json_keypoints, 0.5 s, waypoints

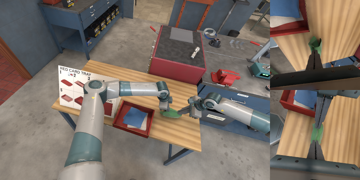R 678 -60 903, 14 33 -93, 98 6 17, 3. L 675 25 902, 17 -38 -91, 98 6 16, 2. Base. Camera 167 178 1650, 62 12 -78, 29 -95 8
{"right": {"points": [661.0, -99.2, 1015.0, 666.6, -60.4, 901.0, 688.9, -59.1, 904.8]}, "left": {"points": [653.9, 70.8, 1011.1, 685.5, 25.2, 904.1, 664.0, 24.0, 900.5]}, "base": [0.0, 0.0, 0.000]}

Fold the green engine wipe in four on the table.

{"right": {"points": [563.7, -109.7, 963.9, 587.4, -69.6, 852.8, 606.3, -68.6, 859.1]}, "left": {"points": [556.7, 61.2, 958.9, 603.4, 16.1, 857.5, 584.5, 14.9, 851.3]}, "base": [-0.1, 0.0, 0.000]}
